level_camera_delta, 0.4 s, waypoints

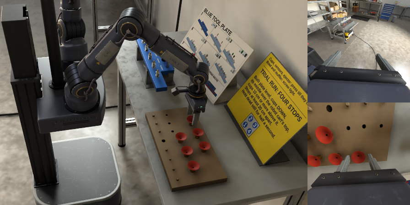R 217 1059 1132, 0 100 0, -25 0 97, 56. L -633 805 1794, -75 41 -52, -57 0 82, 110. Base. Camera 1102, 4 66 75, 100 -6 0

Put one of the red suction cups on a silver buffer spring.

R500517500500500500500 L500500500
